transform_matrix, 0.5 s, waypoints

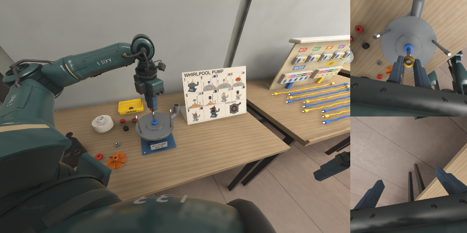R 383 -279 205, 0 0 -100, 0 100 0, 110. L 395 305 226, 0 0 -100, -26 -97 0, 23. Base. Head 29 41. Camera 103 40 507, 66 36 -66, 48 -88 0
right matrix: -1.000 0.000 0.000 0.383 0.000 1.000 0.000 -0.279 0.000 0.000 -1.000 0.205; gripper: 0.110
left matrix: 0.966 -0.260 -0.002 0.395 -0.260 -0.966 0.002 0.305 -0.003 -0.002 -1.000 0.226; gripper: 0.023
base: 0.000 0.000 0.000
head: 0.498 0.720

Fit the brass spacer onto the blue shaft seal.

left matrix: 0.966 -0.260 -0.001 0.395 -0.260 -0.966 0.002 0.305 -0.002 -0.002 -1.000 0.183; gripper: 0.010
